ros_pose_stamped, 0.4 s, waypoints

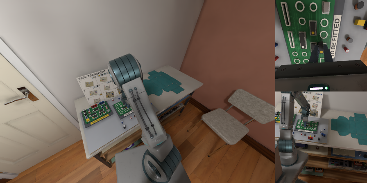R 509 79 68, 1 0 -100, -91 -41 0, 14. Base. Camera 2 128 727, 70 -20 -69, -27 -96 0
pose: {position: {x: 0.5091, y: 0.0785, z: 0.0680}, orientation: {x: 0.840, y: -0.542, z: 0.004, w: 0.000}}
gripper: {position: 0.0136}
base: {forward: 0.0000, left: 0.0000, turn_left: 0.000}

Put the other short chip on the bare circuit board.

pose: {position: {x: 0.4980, y: 0.0918, z: 0.0544}, orientation: {x: 0.807, y: -0.591, z: 0.000, w: 0.002}}
gripper: {position: 0.0000}
